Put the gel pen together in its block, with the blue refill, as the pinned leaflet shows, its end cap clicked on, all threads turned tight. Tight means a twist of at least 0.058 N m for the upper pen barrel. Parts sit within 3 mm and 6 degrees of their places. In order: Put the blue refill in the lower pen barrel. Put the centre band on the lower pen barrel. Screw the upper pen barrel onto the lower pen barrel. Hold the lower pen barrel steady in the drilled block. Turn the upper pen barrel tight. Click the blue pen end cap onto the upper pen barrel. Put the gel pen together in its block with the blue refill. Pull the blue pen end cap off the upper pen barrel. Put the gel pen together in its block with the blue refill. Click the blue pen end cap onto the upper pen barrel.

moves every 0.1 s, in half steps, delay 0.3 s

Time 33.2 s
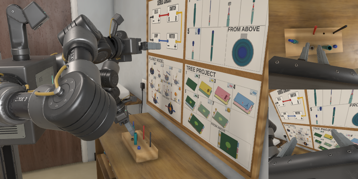C514 R509513455569507572573487432110e474531349 L497615499547588503507500400025e481513539

L500528500
L498518500
hold
hold
L500500500500498502475
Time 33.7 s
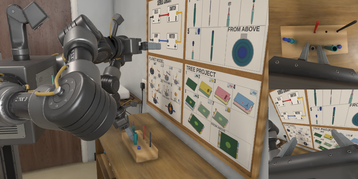C514 R509513455569507572573487432110e474531349 L497622499547588503507500400025e483519538

hold
L500500500500500500500
L500500502
hold
hold
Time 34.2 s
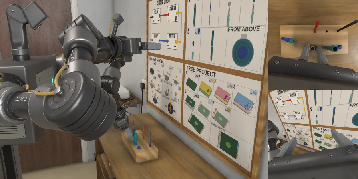C514 R509513455569507572573487432110e474531349 L497622499546589504508500400015e483519538

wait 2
L500484500
L500466500
L500442500e481444510
L500422504e472428517
L502416520e469428542
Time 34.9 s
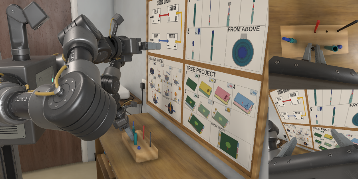C514 R509513455569507572573487432110e474531349 L497621499547588504507500400013e483518538

L503426541e468440567
L505458561e474468579
L506488567e484496579
L506512549e497512556
L503520527e505518527
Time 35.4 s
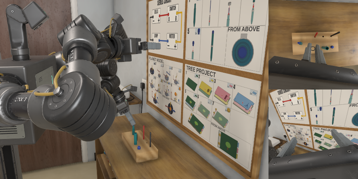C514 R509513454569507573573487432110e474531349 L497602503547588504507500400013e475502547

L501514508e505510509
Le502502502
L500500500
hold
hold
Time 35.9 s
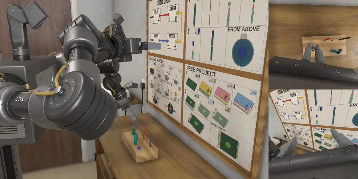C514 R509513455569507572573487432110e474531349 L498603514546589503507500400013e474504559

hold
L500506498
L500512500
L502516500498500500500
L500520500
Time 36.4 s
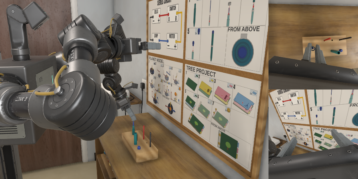C514 R509513455569507572573487432110e474531349 L498603514547588504507500400013e474504558

L500522500
L500520500
L498512500
hold
hold
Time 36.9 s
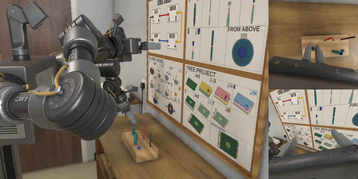C514 R509513455569507572573487432110e474531349 L498608514547588503507499400013e476508558

L500500502
hold
L500502500
L500504500
L500506500502500500500
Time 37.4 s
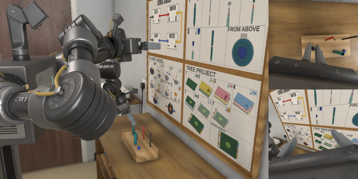C514 R509513455569507572573487432110e474531349 L498609514547588503507499400013e477510558

L500510500
L500510500
L500510500
L500512500
L500512500
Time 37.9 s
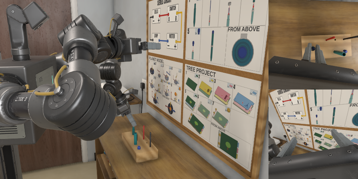C514 R509513455569507572573487432110e474531349 L498611514547588504507500400013e477511557

L500510500
L500508500500500500512
L498506500
hold
hold
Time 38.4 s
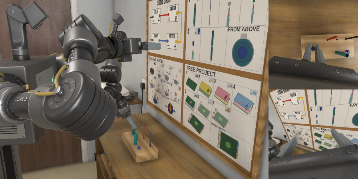C514 R509513455569507572573487432110e474531349 L498614514547588504507500400013e479514557

hold
hold
L500484502500494504500
L500468500497488510500
L500450498496482516500e476450511
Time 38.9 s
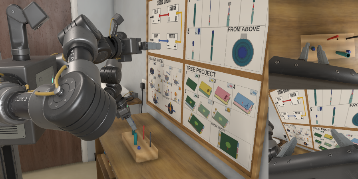C514 R509513455569507572573487432110e474531349 L498615514546588504507500400025e479514557

L499442496497478522500
L499452488496474520500
L499472478494470517500
L502488468492470515500
L503498462492468515500
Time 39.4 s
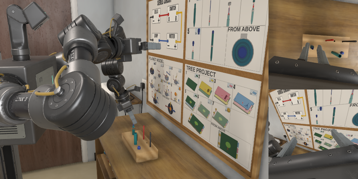C514 R509513455569507572573487433110e474531349 L498605514536593507520500402025e475505558

L501502462492468513500
L501502460491468511500
L501502460491470511500
L501502460490470513500
L501502460490470513500
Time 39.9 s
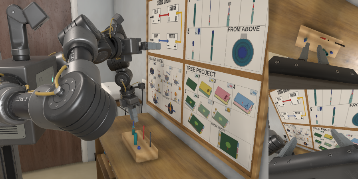C514 R509513455569507572573487432110e474531349 L498602505520598508547498412025e475504552

L501502460492468513500
L501504460492468513500e509512475
L500506464493472511500
L501514474493480507500
L500520486496490503500
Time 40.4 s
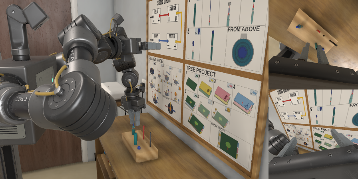C514 R509513455569507572573487432110e474531349 L499602495507600504571498430025e478508546

L501514494
L500504498500500500500
hold
hold
L498512502500500500497
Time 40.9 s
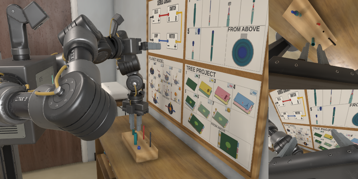C514 R509513455569507572573487432110e474531349 L499605488500600500581500441025e480512543

L498526502
L500534500
L500534500
L500530500
L500524500
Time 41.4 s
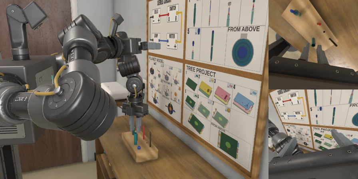C514 R509513455569507572573487432110e474531349 L499608488500600500581500441022e481514542

L500516500
hold
hold
L498498500500500500478
hold
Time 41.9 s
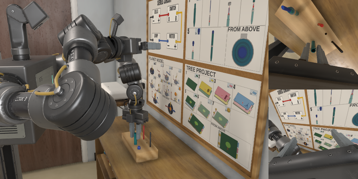C514 R509513455569507572573487432110e474531349 L499615488500600500581500441022e483520542

L500500500
hold
hold
hold
hold
hold
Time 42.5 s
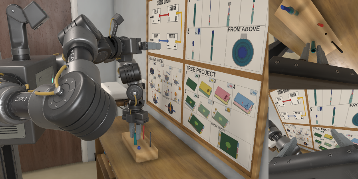C514 R509513455569507572573487432110e474531349 L499615488500600500581500441022e483520542

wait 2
R497514508500500502460 L500486502500498500500
R492534517500502504460 L500470502500494500500
R486558531497502506460 L500456500500494500500
R485572540497502506460 L498450500500496500500
R488562535497502506460 L499454506500496500500e487466506
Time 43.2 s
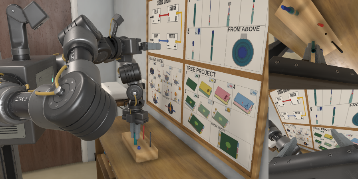C514 R509514455569507572573488432110e475532350 L499614488500600500581500442013e483519542

R491546525498502504460 L499464510e487470508
R489534521498500502470e508486517 L499468510500496500500
R489532521498500504500e487444494 L499468508
R492532519e467402486 L499468508500498500500
R492534517500502504500e459388491 L496472514500498502500
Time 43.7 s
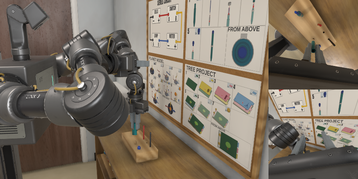C514 R506529463569512571572490431044e481533358 L499603489500600500584500445013e480511544

R492534515500502504500e459386507 L497480524500496500500
R492534519498500504500e460382529 L498490534500496500500
R492536519498500504500e464386550 L497494538500496500500
R496534516500502504500e474406565 L497494538
R501534512500502504500e497452556 L497492538500496500500
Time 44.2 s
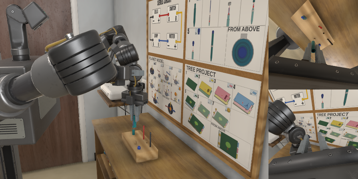C514 R503538468570514570572491431029e474510359 L498596493500600500585500448013e477506548

R495550522497502506500e534508553 L496496550500496500500
R485578538497502508500e564548566 L494502568500494500500
R480594550497502510500e573570582 L496510564500494502500
R477598554497504510500e571586581 L499516544
R477598552497504510500 L497514522
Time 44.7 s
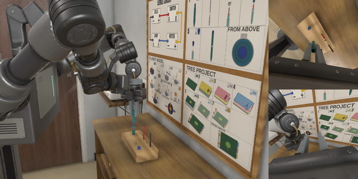C514 R502549473570518569571492430029e471492374 L497594504500600500587500451013e475505558

R478596546497504508500
R478594546497502508500e549646546 L498500498502500498500
R480596548497502510500e535650543 L500500498
R481596552497504510500e520620563 L500500500500500500500
R483596552497504510500e507572588
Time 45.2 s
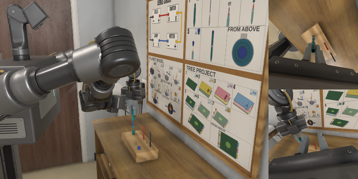C514 R496575487571526566569496428029e490517395 L496597514499600499588500453013e473507567

R488588549497502508500e496516610
R493578543e486484627
R499570538e474470626
R506568535e467478617
R508558529e473492589
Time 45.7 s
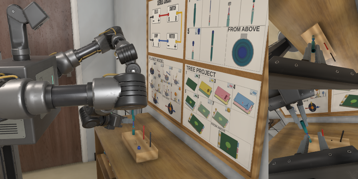C514 R491600500570533563567500426029e494541416 L496597514500600500588500453013e473506567

R507542521e479500558
R504526513e488504531
Re499504506
hold
hold
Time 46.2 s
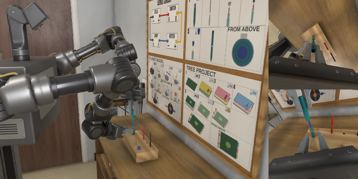C514 R492616510570534563567500426029e486535445 L496597514500600500588500453013e472507567

R502500500500500500495 L500500500
R509504507 L500506500
R514508514e491490523 L500512500
R516508516e491490523 L500516500
R518508516e487490521 L500520500
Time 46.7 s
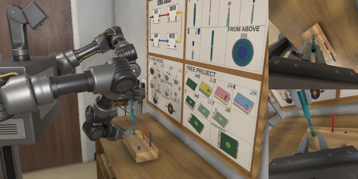C514 R493617510570534563567500426029e485535446 L496597514500600500588500453013e472507567

R518508516500500502500e491494521 L500522498
R516508516e492498515 L500520500
R511504509e497500508 L500512500
R504502502e500500500
Re502502500
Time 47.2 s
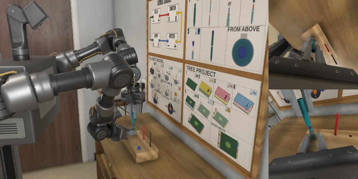C514 R497620515570534563567500426024e482533452 L496601514500600500588500453013e474510567

hold
hold
hold
L500500500
L500502500
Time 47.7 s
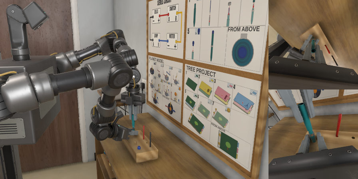C514 R498620516570534563567500426024e482533453 L496603514500600500588500453013e475511567

L500506500
L500510500
L500510500
L500510500
hold
L500500500
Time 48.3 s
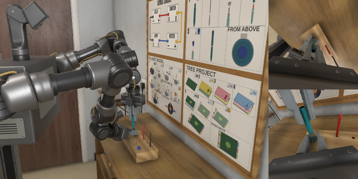C514 R498620516570535563567500426024e482533453 L496605514500600500588500453013e475512567

hold
L500500500
hold
hold
hold
hold
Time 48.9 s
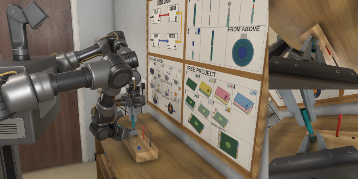C514 R498620516570535563567500426024e482533453 L496605514500600500588500453013e475512567

R500500500500500500476e505504493
Re507506489
hold
R500498500
hold
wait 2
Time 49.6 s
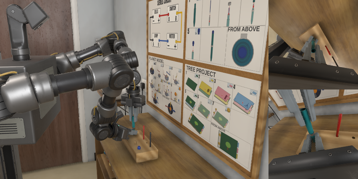C514 R498620516570535563567500426012e483533451 L497605514500600500588500453013e475512567

hold
L500500500500522500500
L498500500500550500500
L498500500500574500500
L500500500500592500500
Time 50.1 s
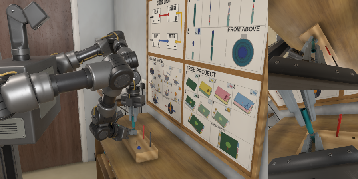C514 R498620516570535563567500426012e483533451 L497605514500600500588500453013e475512567

L500502500500600500500e495482491
L500502500500602500500
L498500500502600500500
L500500500500602500500
L500500500500602500500
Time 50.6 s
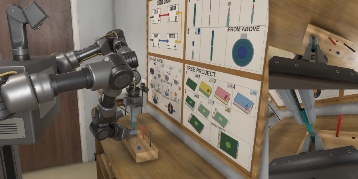C514 R498620516570535563567500426012e483533451 L497605514500600500537500407013e474510566

L500500500500600500500
L498500500500602500500e495484489
L500500500500602500500
L500500500500602500500
L500500500500602500500
